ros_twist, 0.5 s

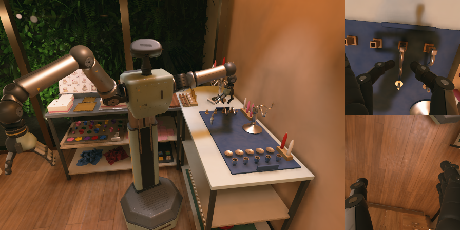R 439 -630 361, 0 0 -100, 0 100 0, 126, tips 0 -75 145, 23 74 147, 0 74 147, -23 74 147. L -53 784 133, -13 0 -99, 32 95 -4, 26, tips 0 23 145, 23 -100 132, 0 -21 146, -23 -102 129. Base. Camera 1221 -414 914, -78 40 -48, 45 89 1

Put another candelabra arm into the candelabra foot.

right_twist: {linear: {x: 0.000, y: 0.001, z: 0.000}, angular: {x: 0.00, y: 0.00, z: 0.00}}
right_gripper: {position: 0.126}
right_thumb: {thumb_x: 0.000, thumb_y: 0.000, thumb_z: 0.000}
right_index: {index_x: 0.000, index_y: 0.000, index_z: 0.000}
right_middle: {middle_x: 0.000, middle_y: 0.000, middle_z: 0.000}
right_ring: {ring_x: 0.000, ring_y: 0.000, ring_z: 0.000}
left_twist: {linear: {x: -0.032, y: -0.002, z: -0.050}, angular: {x: 0.01, y: 0.01, z: 0.00}}
left_gripper: {position: 0.027}
left_thumb: {thumb_x: 0.000, thumb_y: 0.000, thumb_z: 0.000}
left_index: {index_x: 0.000, index_y: 0.000, index_z: 0.000}
left_middle: {middle_x: 0.000, middle_y: 0.000, middle_z: 0.000}
left_ring: {ring_x: 0.000, ring_y: 0.000, ring_z: 0.000}
cmd_vel: {linear: {x: 0.000, y: 0.000}, angular: {z: 0.000}}
